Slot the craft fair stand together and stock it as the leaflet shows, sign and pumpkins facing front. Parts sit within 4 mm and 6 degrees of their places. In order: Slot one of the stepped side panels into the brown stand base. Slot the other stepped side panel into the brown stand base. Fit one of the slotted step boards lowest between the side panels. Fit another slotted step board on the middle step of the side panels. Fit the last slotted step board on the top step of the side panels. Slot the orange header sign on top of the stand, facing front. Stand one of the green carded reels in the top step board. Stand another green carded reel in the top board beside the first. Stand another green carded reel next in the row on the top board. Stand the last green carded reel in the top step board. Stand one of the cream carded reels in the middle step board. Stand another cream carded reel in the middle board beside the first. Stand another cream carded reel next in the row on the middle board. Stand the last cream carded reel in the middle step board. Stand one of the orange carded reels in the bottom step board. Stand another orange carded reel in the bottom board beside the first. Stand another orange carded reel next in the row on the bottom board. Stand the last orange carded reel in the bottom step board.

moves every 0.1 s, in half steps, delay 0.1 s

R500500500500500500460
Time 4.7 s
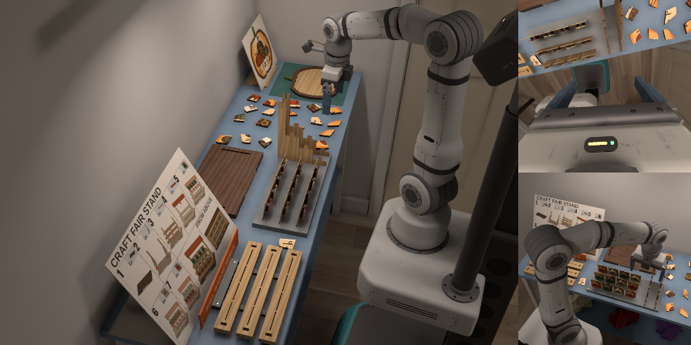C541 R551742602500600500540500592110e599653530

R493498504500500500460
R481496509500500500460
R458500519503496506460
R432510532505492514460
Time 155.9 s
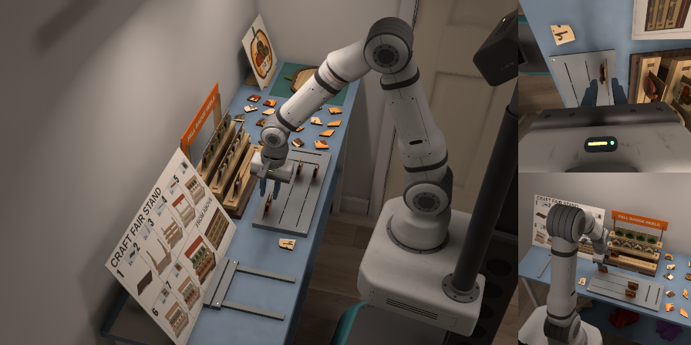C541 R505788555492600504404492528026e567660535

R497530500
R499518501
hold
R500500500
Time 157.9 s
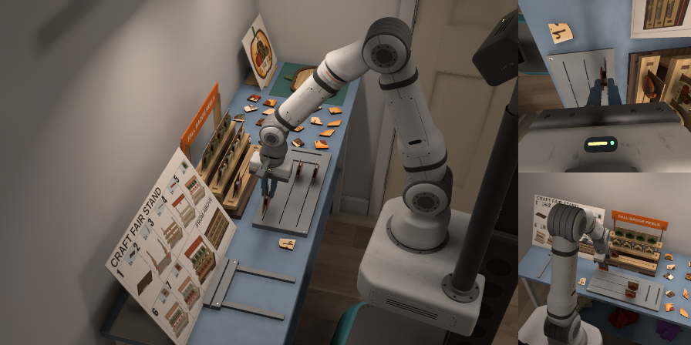C541 R504786557492600504404492528012e568660536

R467470592
R455476594
R446484581
R443490565
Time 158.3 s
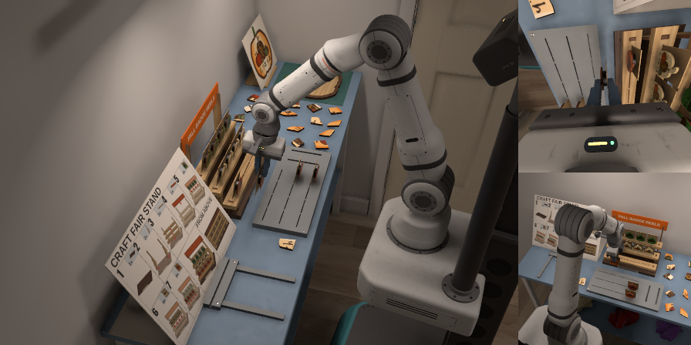C541 R497780575493600503404492528012e564663544

R450498543
R463504525
R479508513
R491508505
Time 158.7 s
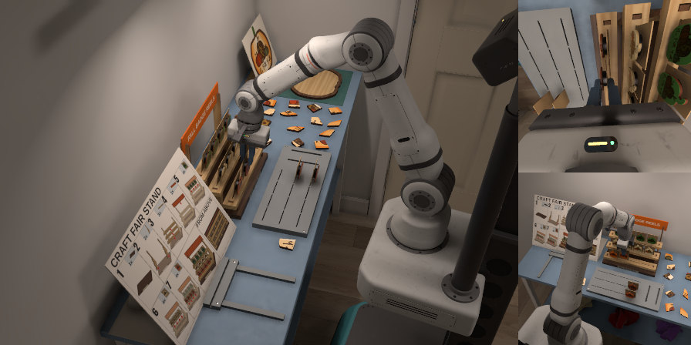C541 R488780583493600503404492528012e557667548

hold
R499502499
hold
hold
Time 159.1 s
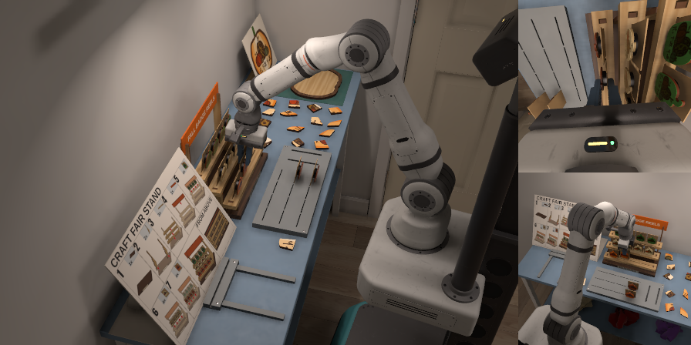C541 R487781584493600504404492528012e557667548

hold
R500502500
R500506500
R500508500
R501506499
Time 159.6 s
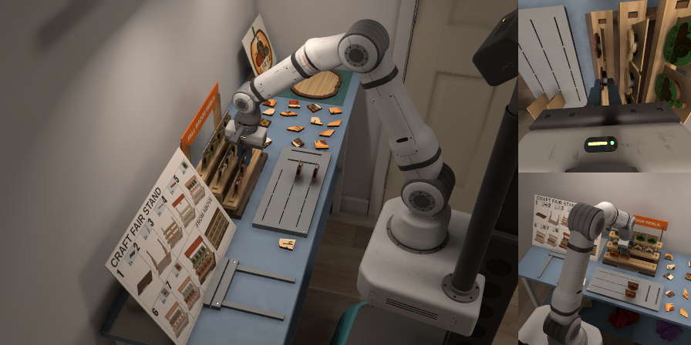C541 R487782584493600504404492528012e556668548

R501504499
R500504500
R501504501
R501504501
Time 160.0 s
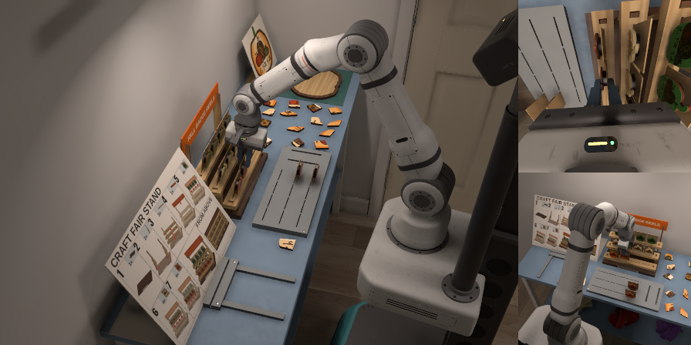C541 R487783583493600504404492528012e556668548

R500506500
R500506500
R500508500
R501508499
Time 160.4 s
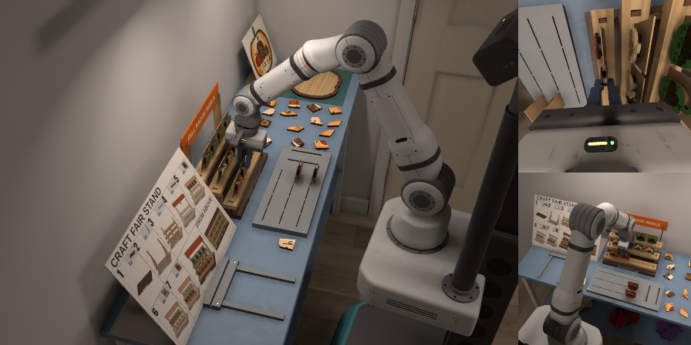C541 R487784584493600504404492528012e555668549

R500506500
R500504500
R500502500
hold
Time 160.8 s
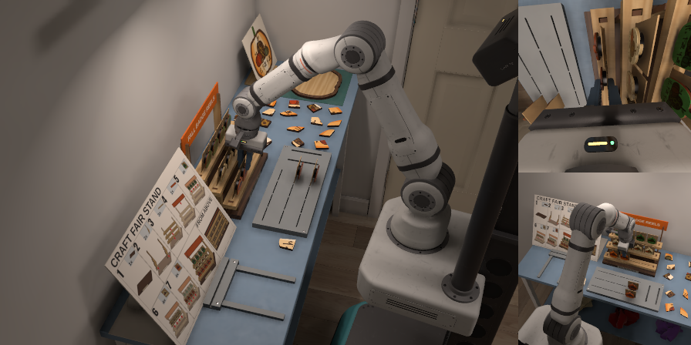C541 R487785584493600504404492528012e555669549

hold
R500500500500500500514
hold
hold
hold
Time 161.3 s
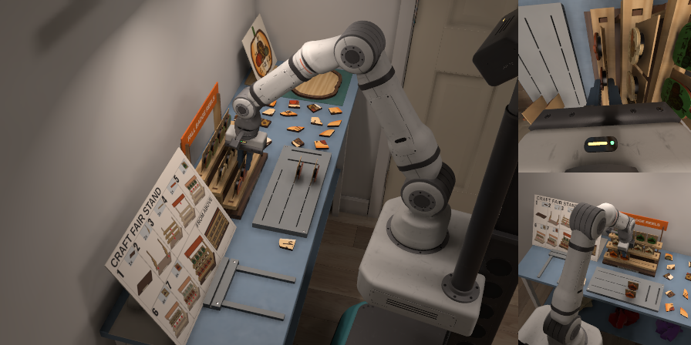C541 R487785584493600504404492528021e555669549

hold
hold
R501492499
R503480500
R504464499
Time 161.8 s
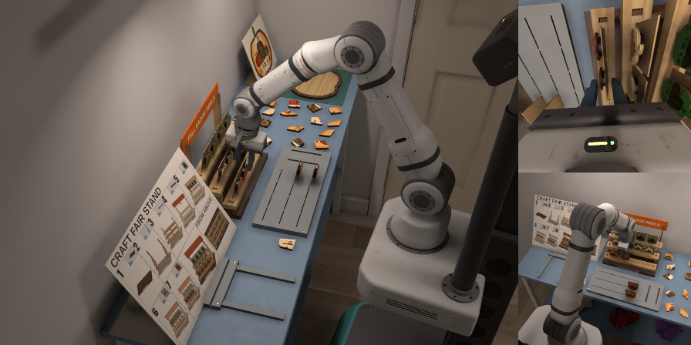C541 R487785584493600504404492528026e555669549

R508454500
R524456503
R551468506
R576484510
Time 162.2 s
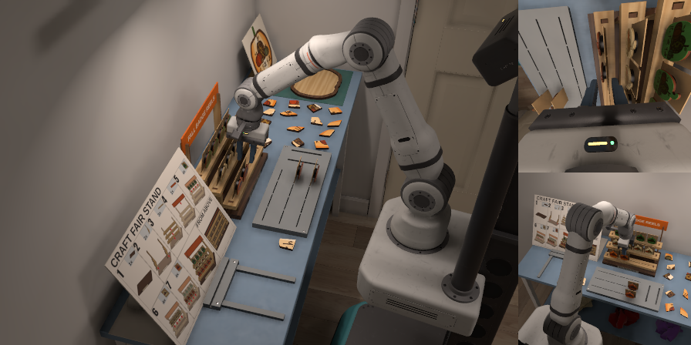C541 R489777584492600504404492528026e560665547

R596498514
R605510516
R608516516
R608520516
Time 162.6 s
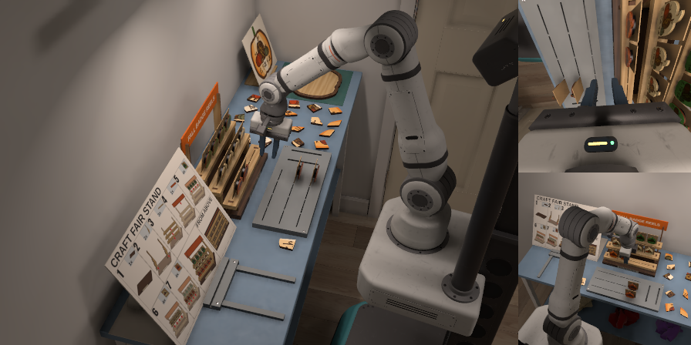C541 R510776586492600504404491528026e575659544

R608524516
R601526514
R591526512
R573524510
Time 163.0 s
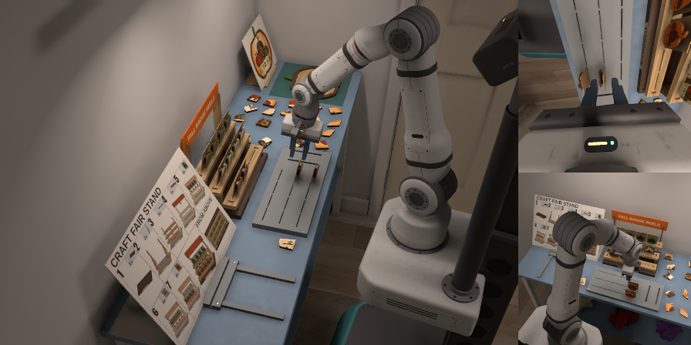C541 R531782589492600503404491528026e583657543

R551520508
R529518506
R514514504
R506510500
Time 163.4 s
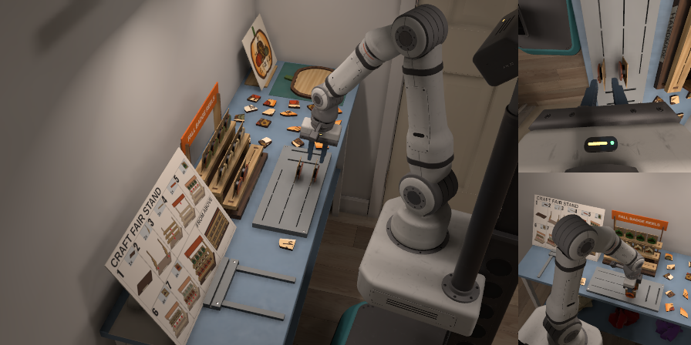C541 R541786591492600503404492528026e585657545

hold
hold
R500500500
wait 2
R500512500
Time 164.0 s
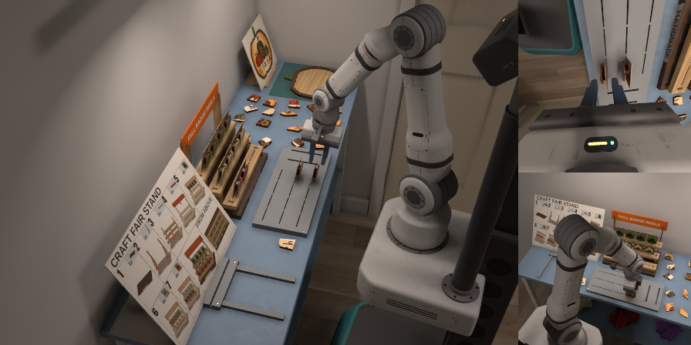C541 R541787591493600504404492528026e584657545

R499526501
R496534501
R496530501
R499518499
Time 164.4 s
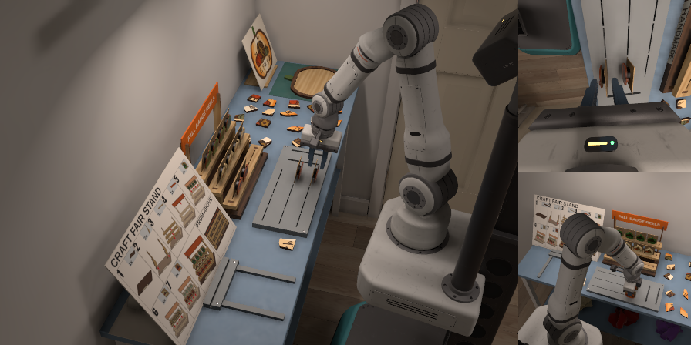C541 R540792591493600504404492528026e580659549

hold
hold
R500500500500500500474
hold
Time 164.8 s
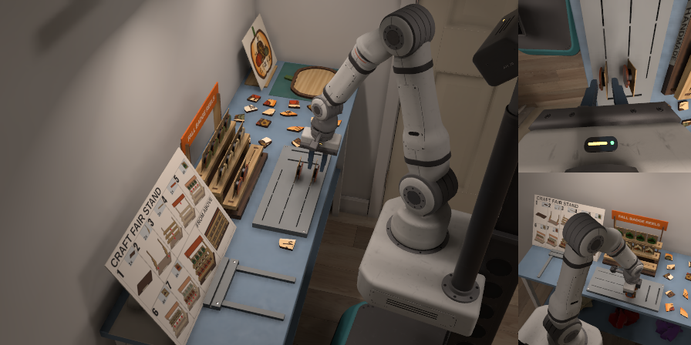C541 R540793591493600504404492528023e580659550

hold
hold
hold
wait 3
R501494501
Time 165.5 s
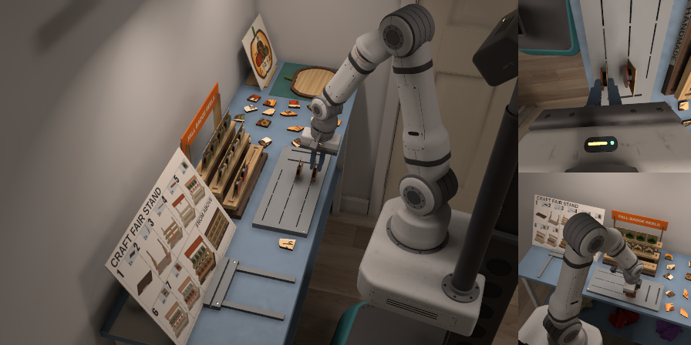C541 R540793591493600504404492528012e580659550

R501486501
R500482500
R501478499
R501468499
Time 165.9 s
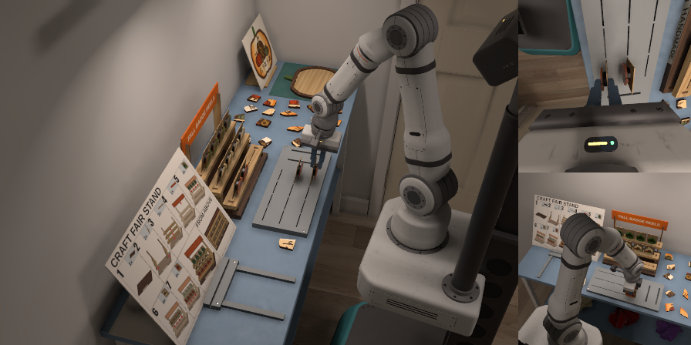C541 R541790591493600504404492528012e582658548

R500454500
R496432501
R486418502
R466420504
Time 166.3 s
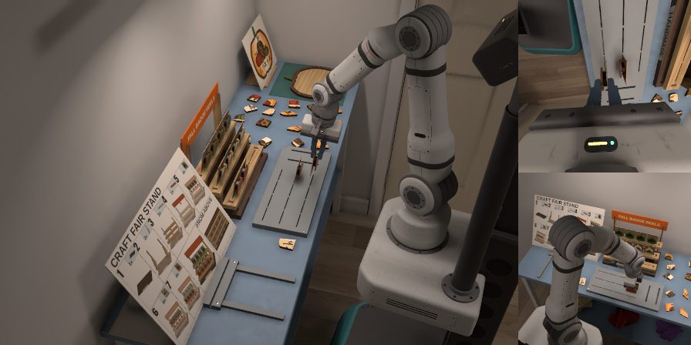C541 R540777591492600504404492528012e589655540

R442434507
R416458511
R402478513
R394498514
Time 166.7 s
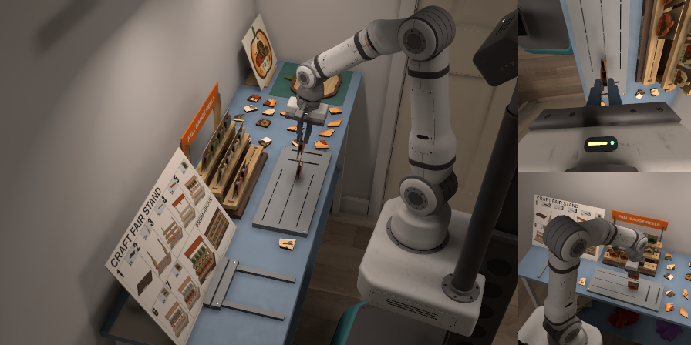C541 R524767593493600504404492528012e585656541

R394512514
R396524513
R400534512
R413540511
